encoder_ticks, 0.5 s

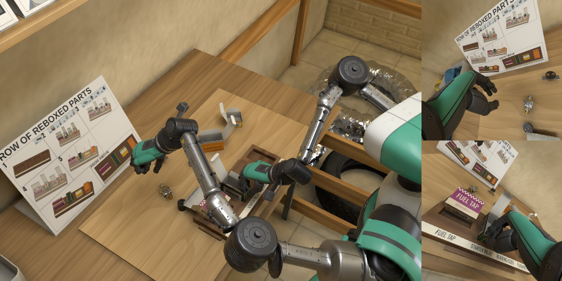R joints 122 11 -108 114 60 -83 115, 462 72 928, 16 2 -99, 98 -10 15, 2, tips 15 38 124, 24 54 126, 6 55 125, -10 41 56, -22 42 51. L joints 119 35 -97 69 72 -79 59, 691 241 1051, 0 -1 -100, -91 -42 1, 16, tips 15 -31 125, 24 -62 125, 6 -62 125, -10 -40 66, -21 -39 60. Torso joints 199. Base. Camera 119 802 2009, 37 -57 -73, -83 -55 0
3441,2170,815,3343,2729,1109,3354,2,15,38,124,24,54,126,6,55,125,-10,41,56,-22,42,51,3397,2452,949,2830,2862,1148,2715,16,15,-31,125,24,-62,125,6,-62,125,-10,-40,66,-21,-39,60,199,0,0,2048

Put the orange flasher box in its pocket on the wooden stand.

3442,2170,815,3344,2729,1109,3354,16,15,31,124,23,63,126,6,62,125,-10,40,64,-21,40,55,3398,2452,949,2830,2862,1148,2715,16,15,-31,124,24,-62,125,6,-62,125,-10,-40,66,-21,-39,60,199,0,0,2048
